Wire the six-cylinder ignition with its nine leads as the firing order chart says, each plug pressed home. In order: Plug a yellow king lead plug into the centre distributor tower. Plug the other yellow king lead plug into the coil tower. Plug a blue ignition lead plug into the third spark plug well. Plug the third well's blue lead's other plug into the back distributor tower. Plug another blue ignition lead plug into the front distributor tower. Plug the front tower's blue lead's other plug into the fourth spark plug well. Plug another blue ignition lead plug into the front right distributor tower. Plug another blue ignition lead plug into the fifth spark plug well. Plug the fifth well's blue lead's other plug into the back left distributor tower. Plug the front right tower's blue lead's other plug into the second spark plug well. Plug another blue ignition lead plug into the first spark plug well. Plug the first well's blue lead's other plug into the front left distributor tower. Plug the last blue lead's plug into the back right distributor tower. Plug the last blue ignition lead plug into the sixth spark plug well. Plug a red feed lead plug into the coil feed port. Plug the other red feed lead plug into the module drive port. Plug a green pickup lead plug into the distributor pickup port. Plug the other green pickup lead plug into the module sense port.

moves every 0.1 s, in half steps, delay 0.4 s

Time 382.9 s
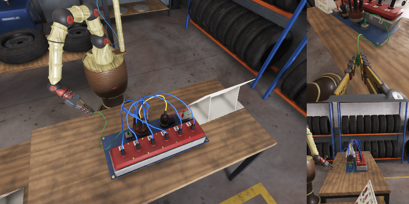C548 R402741442571567480472501404011e377609512

B516564500
B517568499
B517570499
B517572499
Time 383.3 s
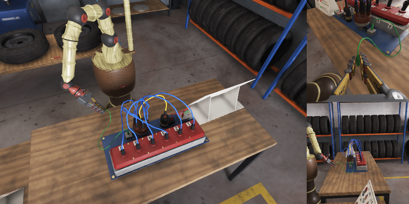C548 R422741447571567480472501404011e395609517

B518572499
B518571499
B517568500
B516565500
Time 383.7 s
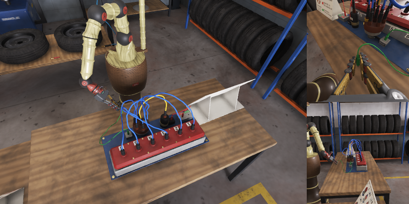C548 R450740454571568480472501404011e422609524

B514560499
B513554499
B512548499
B510540500
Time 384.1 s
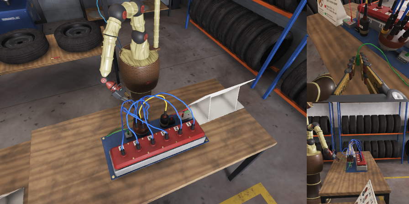C548 R478740462571568479472501404011e451609532

B507532500
B505523500
B504514500
hold
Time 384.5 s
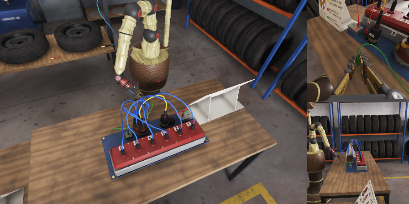C548 R499740467571568479471501404011e473609538

hold
hold
hold
hold
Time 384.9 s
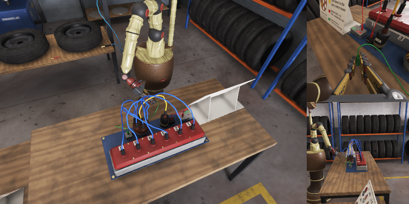C548 R508740470571568479471500404011e483609540

R527498506
R552498508498502499500
R581500515499504494500
R598500518497508491500
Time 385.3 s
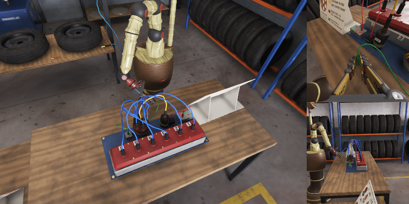C548 R507740469571567479471501404011e484609540

R597500523493514481500
R587498523490520475500
R571498522487524472500
R563494520487526472500
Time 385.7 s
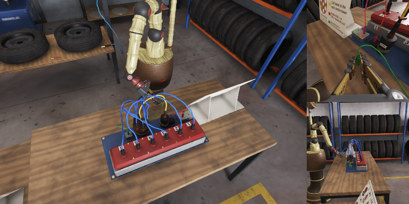C548 R519741471572566478470501405011e488608541

R567490515487526472500
R574486510484526473500
R577484502483526475500
R577484495483526475500
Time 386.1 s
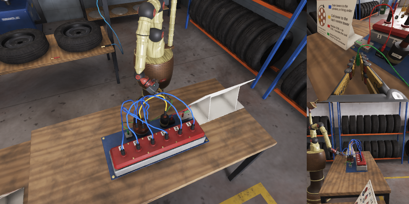C548 R537741475577552463457500410011e495610544

R576482482482526476500e558538480
R570480469481526478500e563536472
R557474442485522483500
R544472421489514488500
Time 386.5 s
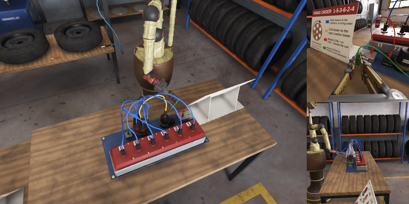C548 R552739476576534445441501419011e502616546

R535486418493508493500
R530514431498506496500
R525526454
R516524472
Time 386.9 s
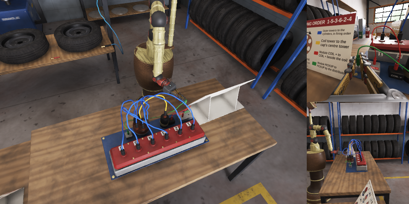C548 R566736467569517430429501430011e514622542

R507514490
hold
hold
hold
